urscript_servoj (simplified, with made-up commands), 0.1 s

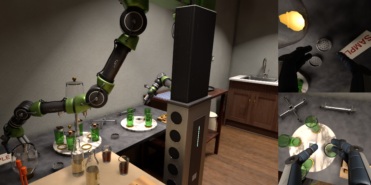R joints 28 -17 117 50 -106 48, 409 -249 173, 48 13 -87, 26 -96 0, 34, tips 0 -26 146, 12 25 147, -12 25 146. L joints 50 20 65 10 -45 165, 460 655 83, 1 0 -100, 77 64 1, 66, tips 0 42 145, 12 -41 147, -12 -41 147. Torso joints 770. Base. Camera -568 855 608, 67 -70 -23, -72 -69 2
right: servoj([0.4896, -0.2977, 2.0499, 0.8659, -1.8526, 0.8308])
right: rq_move(186)
right: set_thumb([0.000, -0.026, 0.146])
right: set_index([0.012, 0.025, 0.147])
right: set_middle([-0.012, 0.025, 0.146])
left: servoj([0.8758, 0.3569, 1.1278, 0.1704, -0.7932, 2.8814])
left: rq_move(121)
left: set_thumb([0.000, 0.042, 0.145])
left: set_index([0.012, -0.041, 0.147])
left: set_middle([-0.012, -0.041, 0.147])
set_torso([0.770])
set_base([0.000, 0.000, 0.0000])

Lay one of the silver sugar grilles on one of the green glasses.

right: rq_move(185)
right: set_thumb([0.000, -0.027, 0.145])
right: set_middle([-0.012, 0.026, 0.146])
left: servoj([0.8803, 0.3842, 0.9915, 0.1872, -0.6933, 2.8543])
left: set_thumb([0.000, 0.043, 0.145])
set_base([0.000, 0.000, 0.0001])
